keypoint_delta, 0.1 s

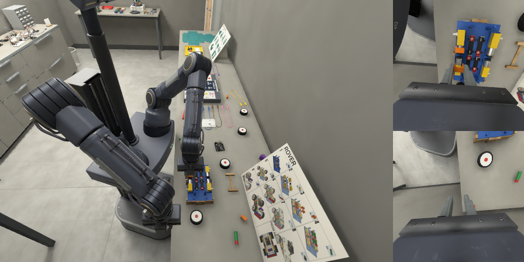R -79 662 200, 0 100 1, 100 0 4, 26. L 1 745 440, 0 100 0, 100 0 4, 24. Base. Camera 853, 3 71 70, 100 -4 0

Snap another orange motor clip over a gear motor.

R500500500 L500503500475499499523499501 B500500500
